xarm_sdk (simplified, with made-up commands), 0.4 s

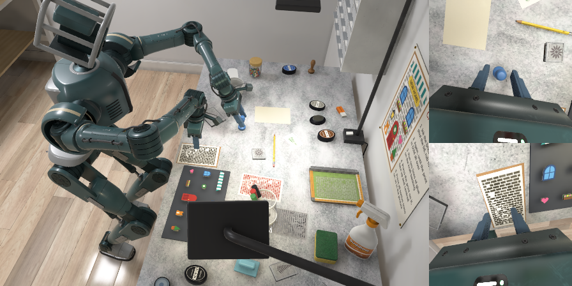R 413 -17 65, 0 0 -100, 4 -100 0, 44. L 565 143 50, 43 0 -90, 0 -100 0, 46. Base. Camera 663 -948 1086, -13 67 -73, 98 18 -2
right.set_servo_cartesian([412.6, -17.5, 65.2, -179.9, -0.1, 2.4])
right.set_gripper_position(342)
left.set_servo_cartesian([564.9, 142.5, 49.5, 179.9, -25.4, 0.1])
left.set_gripper_position(354)
base.move(0.0, 0.0, 0.0)

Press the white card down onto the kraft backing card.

right.set_servo_cartesian([412.7, -17.3, 65.2, -179.8, -0.1, 2.4])
left.set_servo_cartesian([543.9, 150.3, 96.9, 179.9, -24.8, 0.1])
left.set_gripper_position(663)
base.move(0.0, -0.1, 0.0)
